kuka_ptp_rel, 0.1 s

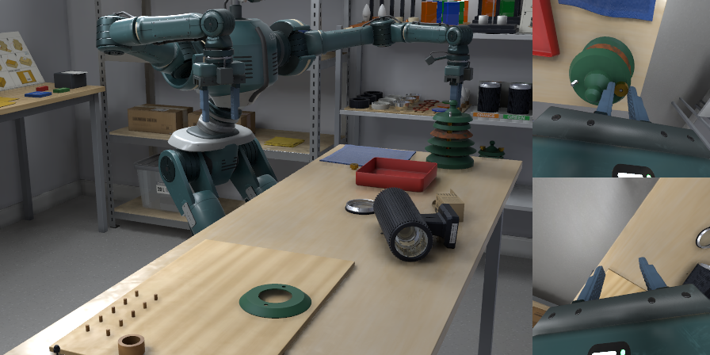R joints 134 67 -125 92 -74 96 -140, 442 -418 1005, 0 0 -100, 32 95 0, 60. L joints 106 61 -107 70 99 -90 24, 513 468 930, 1 -1 -100, -28 96 -1, 24. Torso joints 316. Base. Camera 1707 -1483 1311, -70 67 -27, 69 72 -1

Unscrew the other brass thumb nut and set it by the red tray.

R: PTP_REL {A1 -0.06, A2 0.01, A3 -0.03, A4 0.02, A5 -0.03, A6 -0.08, A7 0.00}
L: PTP_REL {A1 0.56, A2 -0.06, A3 -0.99, A4 0.15, A5 0.32, A6 0.44, A7 12.58}
L: GRIP(13.9)
